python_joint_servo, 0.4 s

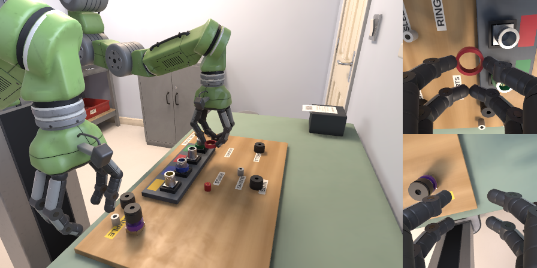R joints 12 -34 95 50 122 145 -146, 444 -272 108, 0 0 -100, -24 -97 0, 40, tips 18 -28 147, 18 28 147, -18 28 147, -18 -28 146. L joints -13 -4 74 38 51 -136 58, 532 95 84, 1 0 -100, -99 10 -1, 27, tips 18 21 146, 18 -22 146, -18 -8 142, -18 7 142. Torso joints 734. Base. Camera 729 -500 374, -33 85 -40, 94 35 -2
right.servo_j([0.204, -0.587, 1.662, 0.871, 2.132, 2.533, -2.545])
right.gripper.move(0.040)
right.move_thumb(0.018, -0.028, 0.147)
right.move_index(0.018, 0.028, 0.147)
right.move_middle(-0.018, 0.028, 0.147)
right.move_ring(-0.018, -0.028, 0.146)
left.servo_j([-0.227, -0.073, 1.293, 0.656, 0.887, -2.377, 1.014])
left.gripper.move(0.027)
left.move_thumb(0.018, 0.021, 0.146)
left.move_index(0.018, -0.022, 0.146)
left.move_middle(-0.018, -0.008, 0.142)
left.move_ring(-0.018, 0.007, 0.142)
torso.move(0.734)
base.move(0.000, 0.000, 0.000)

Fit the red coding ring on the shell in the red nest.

right.servo_j([0.203, -0.583, 1.659, 0.870, 2.133, 2.531, -2.544])
right.move_ring(-0.018, -0.028, 0.147)
left.servo_j([-0.287, -0.274, 1.521, 0.662, 0.956, -2.463, 1.218])
left.gripper.move(0.012)
left.move_thumb(0.018, 0.010, 0.143)
left.move_index(0.018, -0.008, 0.141)
left.move_middle(-0.018, -0.007, 0.142)
left.move_ring(-0.018, 0.006, 0.142)
